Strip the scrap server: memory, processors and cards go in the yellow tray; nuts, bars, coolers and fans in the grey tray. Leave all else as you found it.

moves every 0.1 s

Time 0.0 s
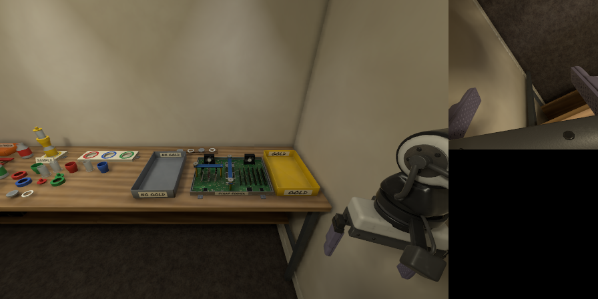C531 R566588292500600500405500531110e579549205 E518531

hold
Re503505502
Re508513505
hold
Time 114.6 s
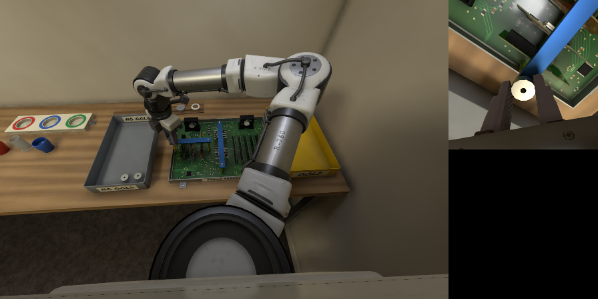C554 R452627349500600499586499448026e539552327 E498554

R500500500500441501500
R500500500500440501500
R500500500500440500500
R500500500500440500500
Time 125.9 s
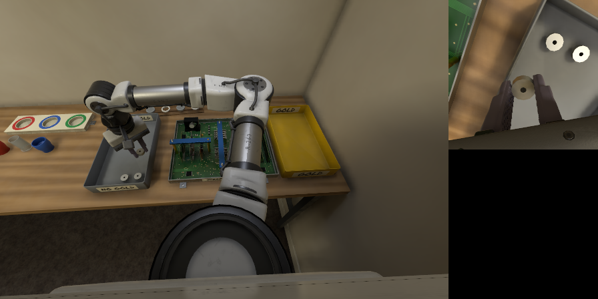C554 R424630334500600500425500433025e517570337 E498554

R456519477500520500500e456509507
R457521478500520500500e455509504
R456518478500521501500
R458520478500520501500
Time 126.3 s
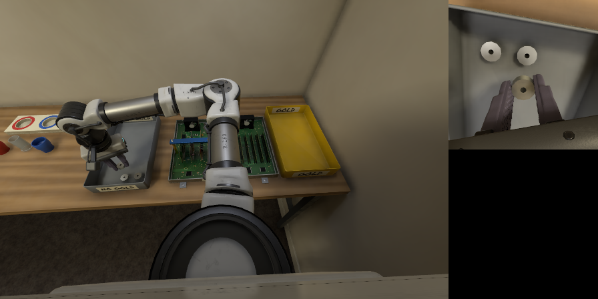C554 R407637325500600500410500457025e499573339 E498554

R464521482500518501500
R473524486500514500500
R485520492500509500500
R495514497500503500510
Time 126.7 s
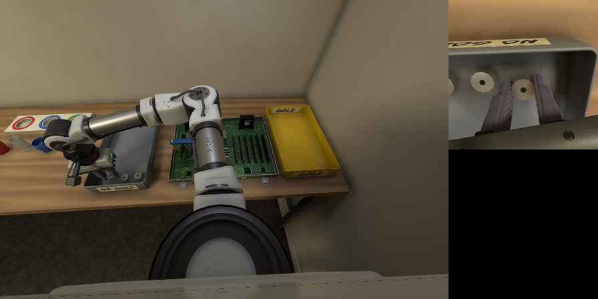C554 R398646320500600500404500473025e486577338 E498554

R500507500500501501507
hold
hold
hold
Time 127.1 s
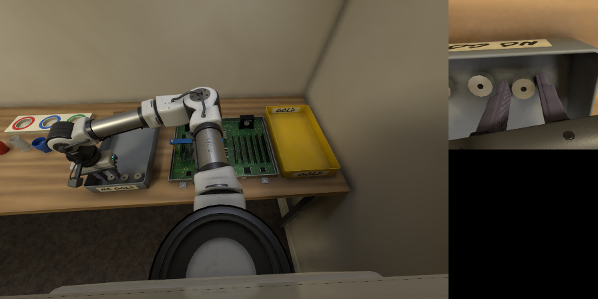C554 R398647320500600500404500473032e486578338 E498554

hold
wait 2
R500491500
R502483501
R508478504500506500500
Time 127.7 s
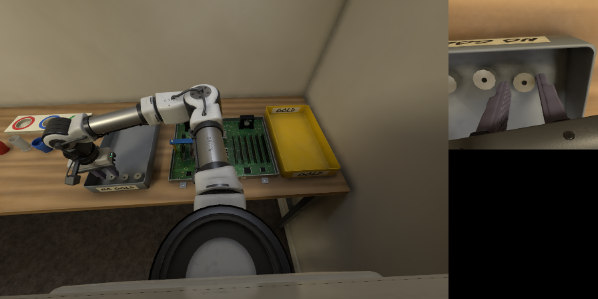C554 R398643320500600500404500473032e487576338 E498554

R516480506499512500500
R523483509499517500500
R527487511500519499500
R528489511500519499500
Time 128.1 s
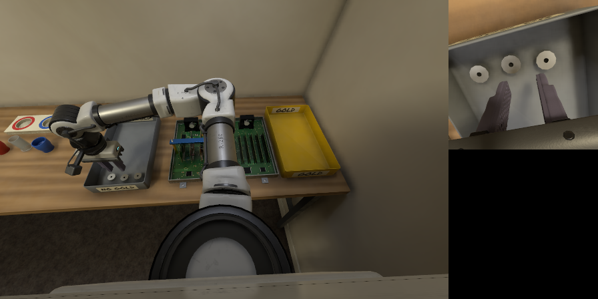C554 R407636324500600500400500497032e495572339 E498554

R527490511500519500500e529496500
R527490511500520500500e528497499
R528490511500520500500e529497498
R528490512500519499500
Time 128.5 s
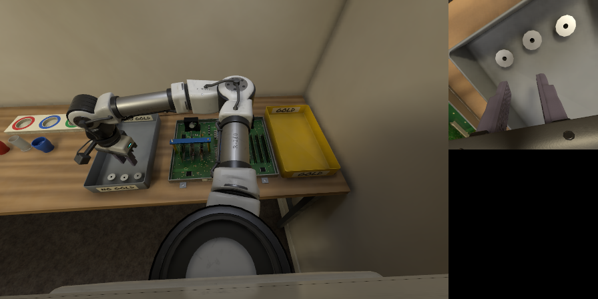C554 R418632329499600500403500524032e507571338 E498554

R528490512500519500500
R527490511500519500500
R527490511500519500500
R527490511500519499500
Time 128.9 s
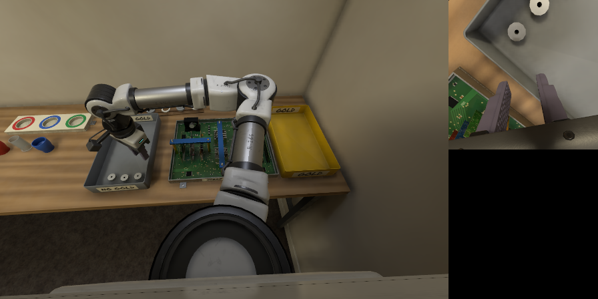C554 R429628333500600500413499549032e519568336 E498554

R528490511500519499500
R528490511499519500500
R528490511499519500500
R527490512500519500500
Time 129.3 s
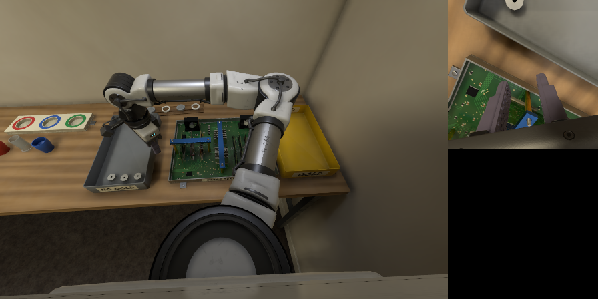C554 R440624338500600500429500570032e530566333 E498554

R527490512500519500503
R527489511500520500500
R527489511500520499500
R527490511500519499500
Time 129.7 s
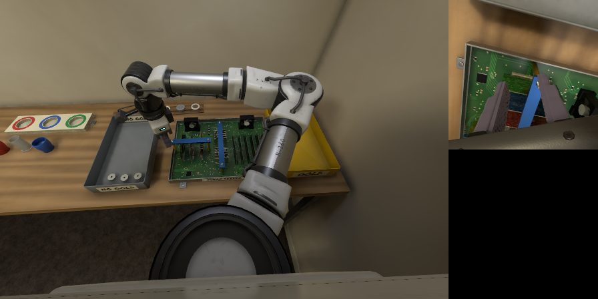C554 R451620343500600500451500587035e540563328 E498554

R527491511500519500500
R528492512500519500500
R528494512500519500500
R527501512500519500500e520502487
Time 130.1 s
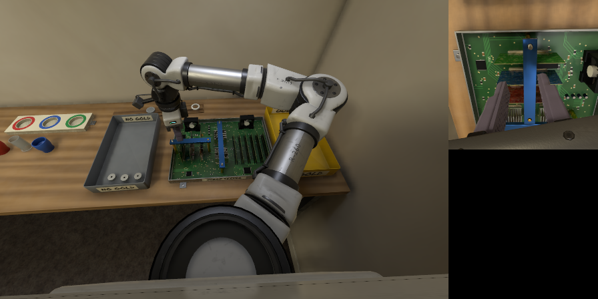C554 R462617347500600500476500597035e548561323 E498554

R525508510500518500500e517507489
R517513507500514500500
R509514504500509499500
R502510501
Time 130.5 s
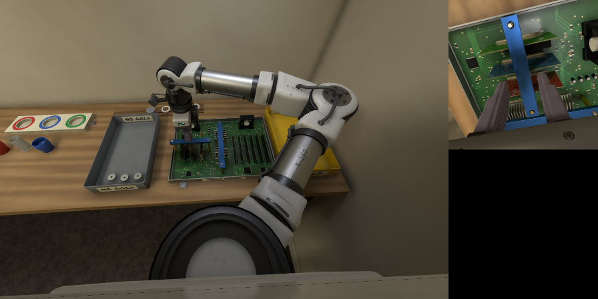C554 R469622350500600500493500600035e554563320 E498554

R500504500500501500500
hold
hold
hold
R500510500
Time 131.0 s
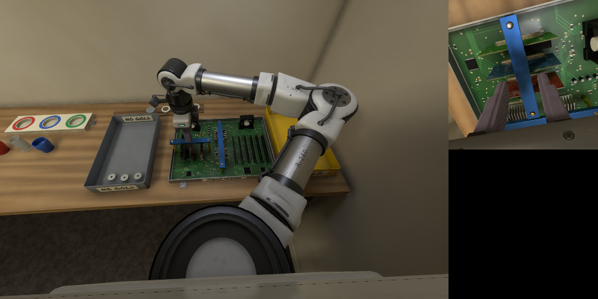C554 R468622350500600500493500600035e554564320 E498554

R500519500
R500521500
R500515500
R500507500
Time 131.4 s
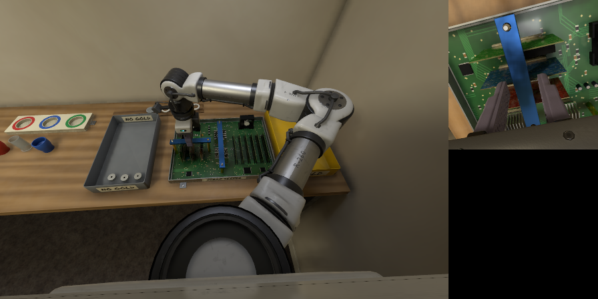C554 R468629350500600500493500600035e554567320 E498554

hold
R500500500
R500500500500501500465
hold
hold
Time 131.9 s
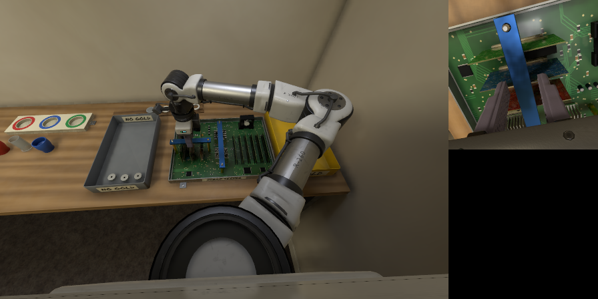C554 R468629350500600500494500600035e554567320 E498554

hold
hold
hold
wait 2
R500493500
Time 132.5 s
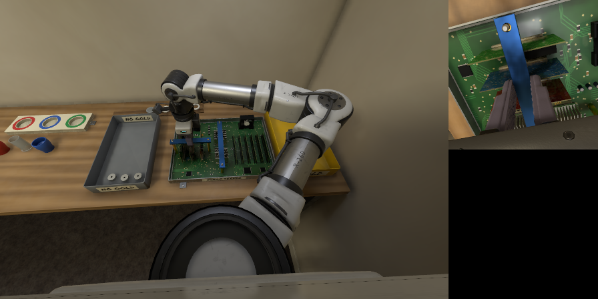C554 R468629350500600500494500600019e554567320 E498554

R499484500
R495475500500505500500
R489471500500511500500
R479475501500516500500
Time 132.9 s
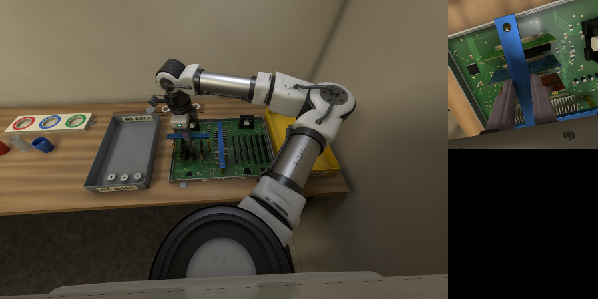C554 R466621350500600500501500600019e552563321 E498554

R470483502500518500500
R464493502500519500500
R462499502500519500500
R462504502500519500500
